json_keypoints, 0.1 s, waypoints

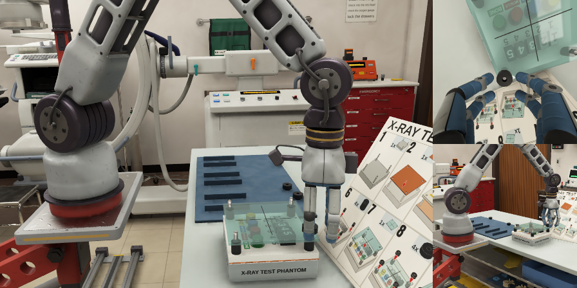R 748 -232 101, 0 0 -100, 33 95 0, 37, tips 18 -26 147, 18 27 147, -18 26 147, -18 -26 146. Base. Camera 540 -774 405, 5 96 -26, 100 -6 -3
{"arm": {"points": [747.0, -232.1, 221.1, 738.3, -259.0, 101.1, 756.9, -205.1, 101.2], "thumb": [18.2, -26.4, 146.5], "index": [18.4, 26.6, 146.7], "middle": [-18.4, 26.2, 146.6], "ring": [-18.4, -26.1, 146.3]}, "base": [0.0, 0.0, 0.000]}

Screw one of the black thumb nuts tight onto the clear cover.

{"arm": {"points": [744.5, -216.1, 221.1, 759.7, -234.9, 101.1, 729.6, -196.4, 101.2], "thumb": [18.2, -21.4, 146.5], "index": [18.4, 21.1, 146.7], "middle": [-18.4, 20.7, 146.6], "ring": [-18.4, -21.6, 146.3]}, "base": [0.0, -0.6, 0.000]}
